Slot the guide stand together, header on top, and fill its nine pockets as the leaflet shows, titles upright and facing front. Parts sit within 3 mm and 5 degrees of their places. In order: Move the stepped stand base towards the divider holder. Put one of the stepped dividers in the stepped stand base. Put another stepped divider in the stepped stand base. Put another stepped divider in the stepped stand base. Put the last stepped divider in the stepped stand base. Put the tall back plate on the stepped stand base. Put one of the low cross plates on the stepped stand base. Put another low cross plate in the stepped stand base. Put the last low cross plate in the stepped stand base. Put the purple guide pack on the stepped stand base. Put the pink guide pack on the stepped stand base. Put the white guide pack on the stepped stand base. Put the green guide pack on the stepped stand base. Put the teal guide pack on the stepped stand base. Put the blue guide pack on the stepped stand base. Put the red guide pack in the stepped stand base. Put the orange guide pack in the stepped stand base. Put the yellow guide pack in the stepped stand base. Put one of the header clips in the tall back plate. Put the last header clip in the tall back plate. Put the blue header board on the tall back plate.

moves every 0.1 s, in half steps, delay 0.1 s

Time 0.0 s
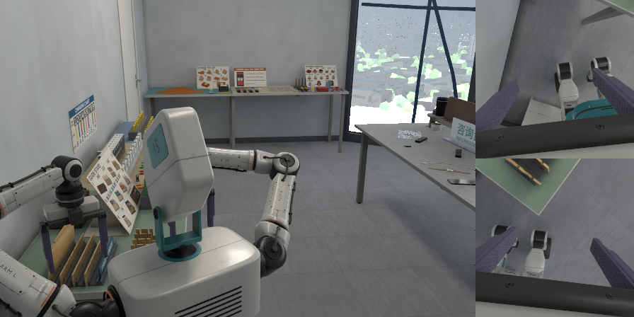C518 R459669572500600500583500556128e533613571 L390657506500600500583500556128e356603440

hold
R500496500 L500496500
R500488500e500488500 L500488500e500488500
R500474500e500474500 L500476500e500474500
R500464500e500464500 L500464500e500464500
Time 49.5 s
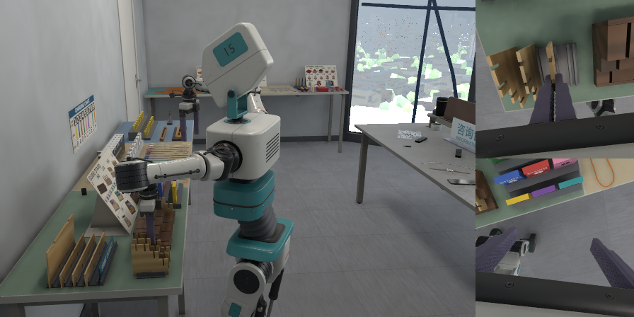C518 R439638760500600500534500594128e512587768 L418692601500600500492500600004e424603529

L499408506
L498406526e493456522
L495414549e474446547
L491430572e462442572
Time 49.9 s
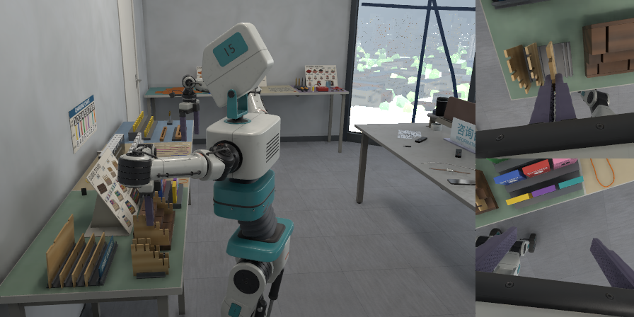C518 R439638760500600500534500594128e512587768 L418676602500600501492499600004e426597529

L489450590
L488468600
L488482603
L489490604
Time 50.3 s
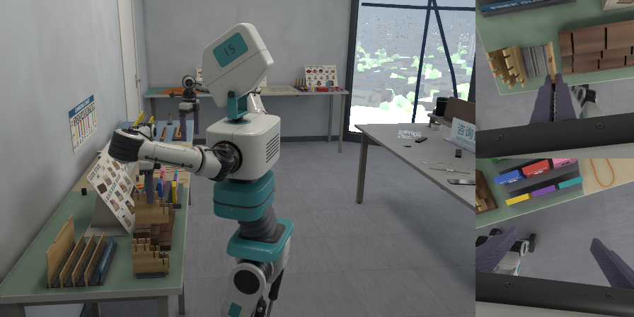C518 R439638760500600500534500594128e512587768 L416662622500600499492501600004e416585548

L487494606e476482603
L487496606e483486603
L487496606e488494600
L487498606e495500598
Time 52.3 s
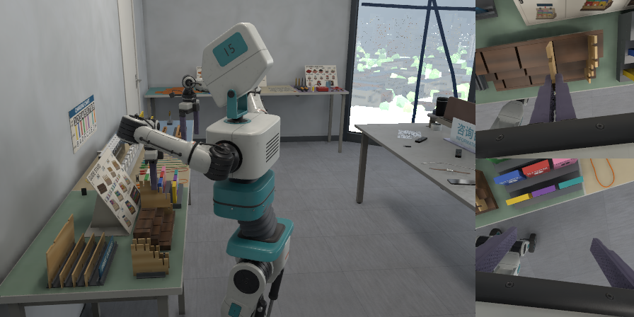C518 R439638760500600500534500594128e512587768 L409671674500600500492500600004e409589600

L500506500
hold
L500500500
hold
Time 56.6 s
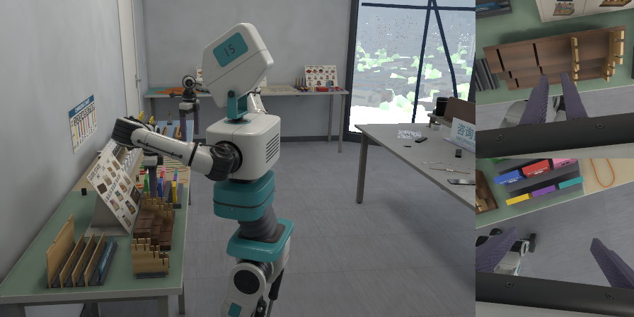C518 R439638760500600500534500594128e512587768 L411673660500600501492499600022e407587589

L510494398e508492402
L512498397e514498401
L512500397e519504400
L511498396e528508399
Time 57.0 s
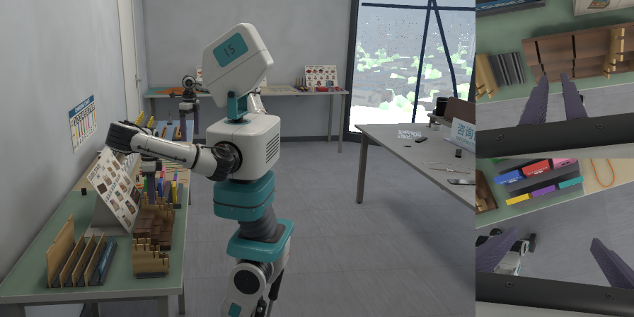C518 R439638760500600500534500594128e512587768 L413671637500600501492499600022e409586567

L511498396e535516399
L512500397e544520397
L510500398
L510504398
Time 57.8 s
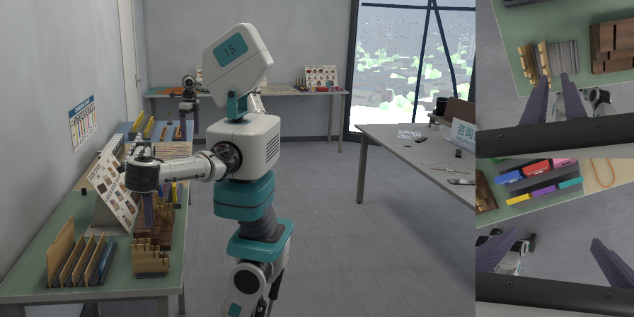C518 R439638760500600500534500594128e512587768 L419674595500600501492499600022e433600522

L500528483
L499518496
hold
hold
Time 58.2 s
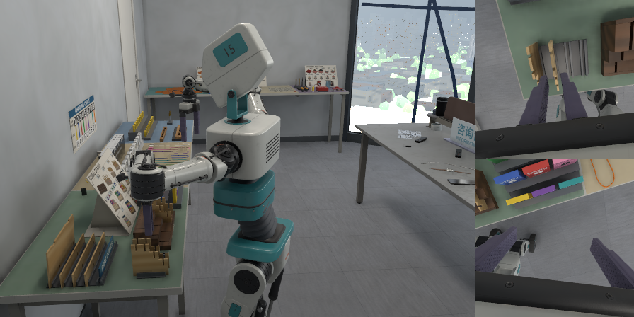C518 R439638760500600500534500594128e512587768 L419679591500600500492500600022e437604518

hold
L500522500
L502546499
L502558499
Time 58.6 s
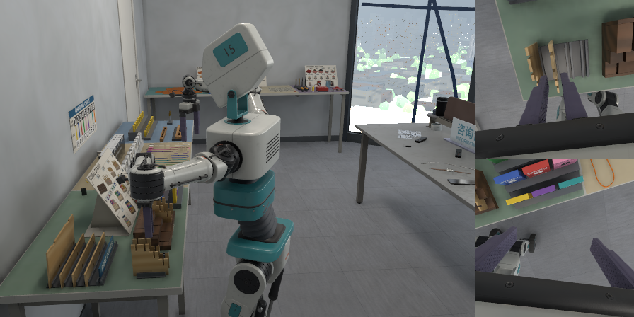C518 R439638760500600500534500594128e512587768 L419683591500600500492500600022e437605519

L500556500
L500542500
L500526500
L500512500
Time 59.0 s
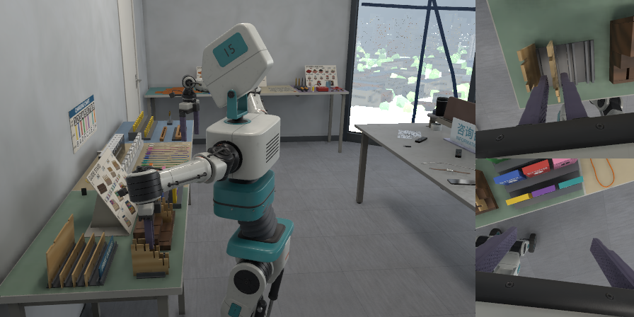C518 R439638760500600500534500594128e512587768 L419693591500600500492500600022e434607520

hold
hold
L500500500500500500478
hold
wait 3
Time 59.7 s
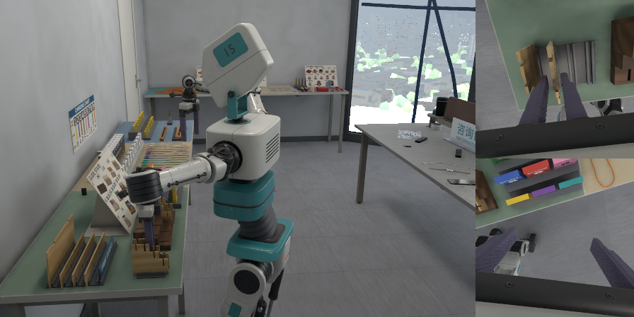C518 R439638760500600500534500594128e512587768 L419694591500600500492500600022e434607520

hold
hold
hold
L500478500
L498454501
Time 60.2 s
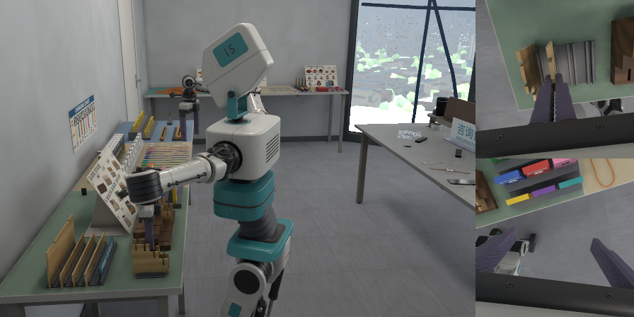C518 R439638760500600500534500594128e512587768 L419694591500600500492500600004e434607520

L499428503
L500412507
L497414531
L492426559
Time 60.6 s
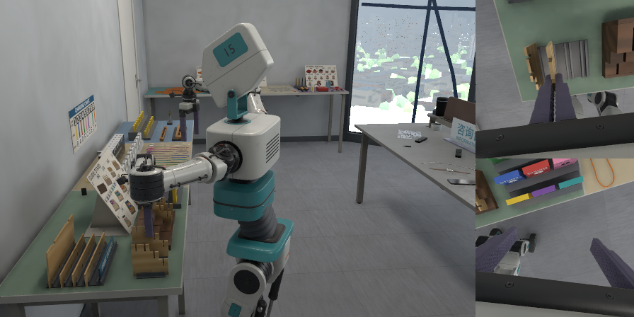C518 R439638760500600500534500594128e512587768 L419679592500600500492500600004e436605519

L489444583
L489460594e436438587
L490472599e443444594
L487478601e450458597
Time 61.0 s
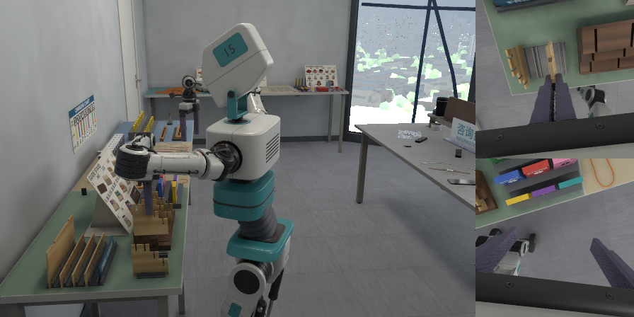C518 R439638760500600500534500594128e512587768 L417666608500600499492501600004e423592534

L487484601e458468599
L488486603
L488486603
L487488601
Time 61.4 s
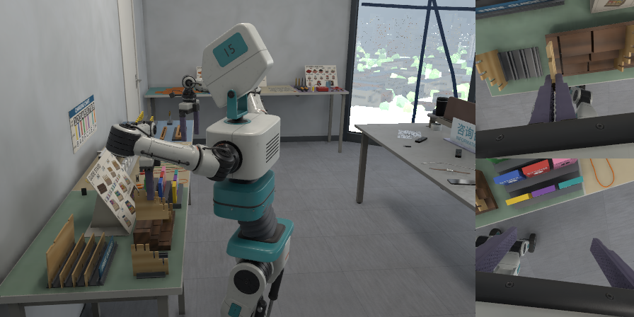C518 R439638760500600500534500594128e512587768 L414662631501600499492501600004e413584557

L489496590
L489504573
L493514546e495502539
L496520519e498504518
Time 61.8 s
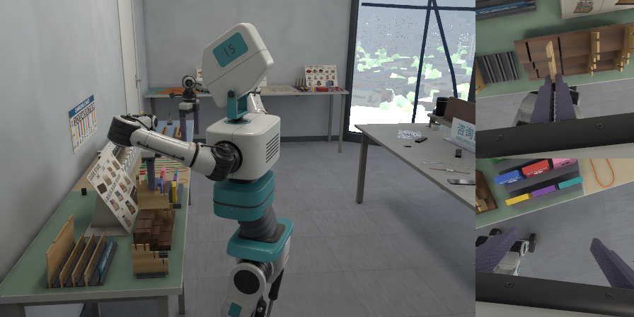C518 R439638760500600500534500594128e512587768 L412661650501600499492501600004e409583576

L498518504e498506504
L497514499e497504499
hold
hold
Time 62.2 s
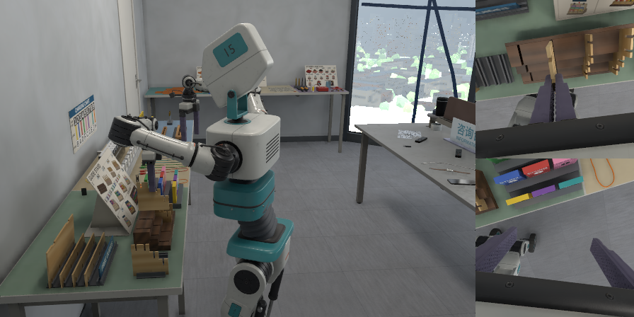C518 R439638760500600500534500594128e512587768 L411665653500600500492500600004e408584579

hold
L500500500
L500502500
L500516500
L500528500
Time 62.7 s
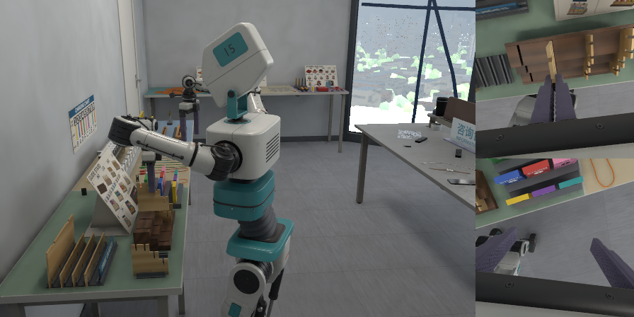C518 R439638760500600500534500594128e512587768 L411666653500600500492500600004e408584579

L500530500
L500526500
L502518499
L500510500
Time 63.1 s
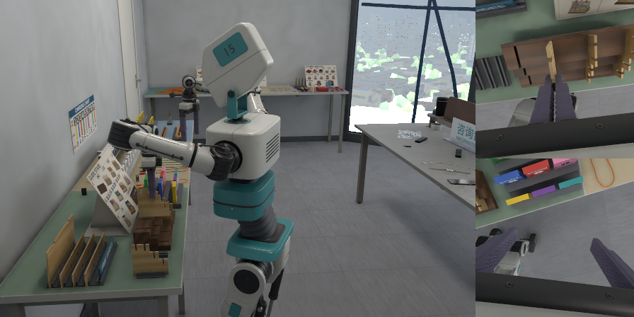C518 R439638760500600500534500594128e512587768 L411672653500600500492500600004e407587580

L500506500
L500502500
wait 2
L501500502
L501504502
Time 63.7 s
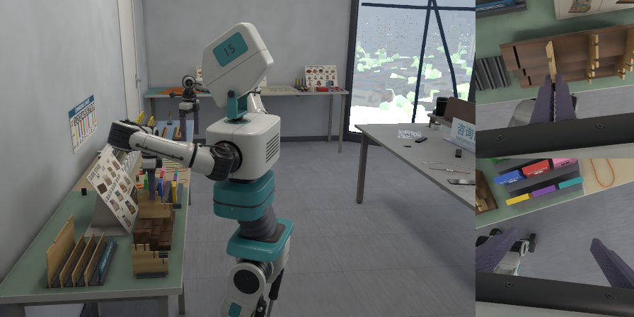C518 R439638760500600500534500594128e512587768 L411673653500600500492500600004e407588580

L501508502
L500510500
L500508500
L500506500
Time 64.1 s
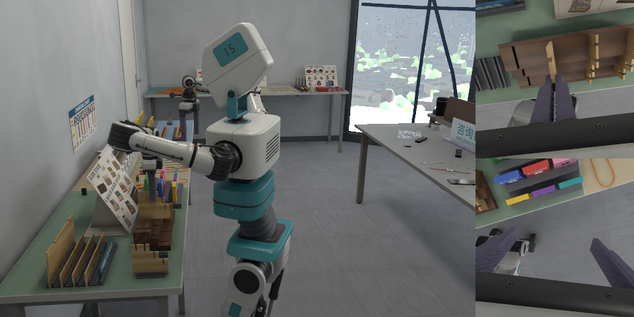C518 R439638760500600500534500594128e512587768 L411674653500600500492500600004e407589580

L500504500
hold
hold
L500518500
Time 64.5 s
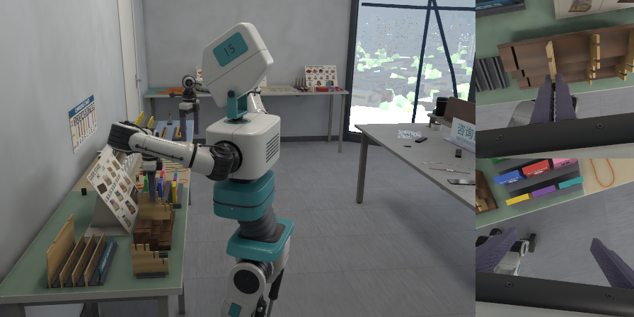C518 R439638760500600500534500594128e512587768 L411675653500600500492500600004e406589581

L498536501
L498546501
L500548500e496518508
L500546500e497518509
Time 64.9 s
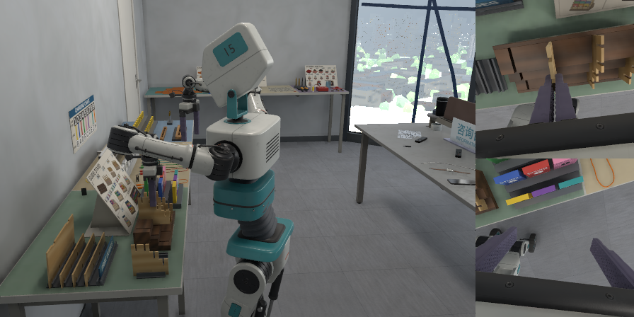C518 R439638760500600500534500594128e512587768 L411682653500600500492500600004e405593582

L501542502e496520508
L498532501e496516505
L498520501e498510504
Le499504503
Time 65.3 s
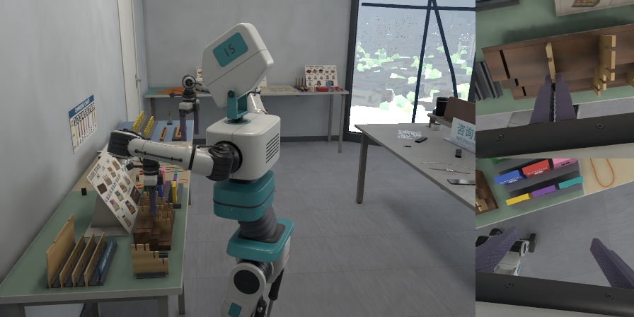C518 R439638760500600500534500594128e512587768 L411691653500600500492500600004e405597583

L501502502
hold
hold
L501502502502500499518
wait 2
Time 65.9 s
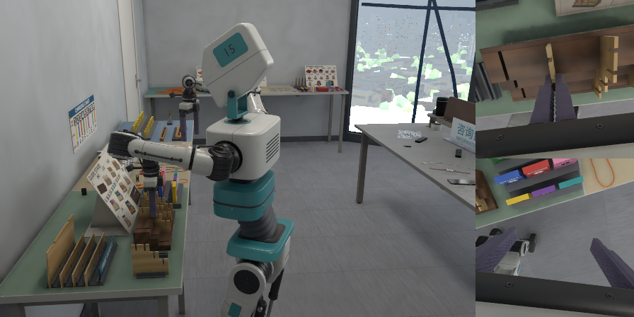C518 R439638760500600500534500594128e512587768 L411692653500600500491500600006e405597584

L500500500500500500500
L499488498
L500470500
L501446497
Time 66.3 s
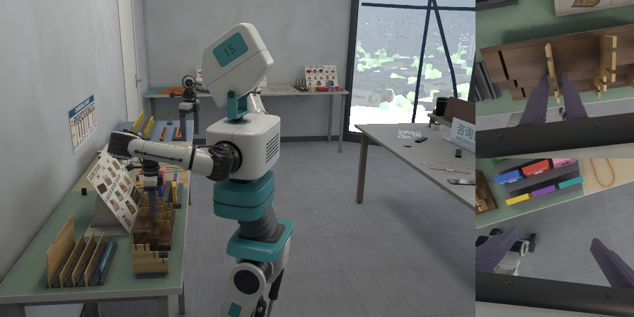C518 R439638760500600500534500594128e512587768 L411690653500600500492500600022e405597583

L499424491
L503424469e513456459
L509448436
L509472411
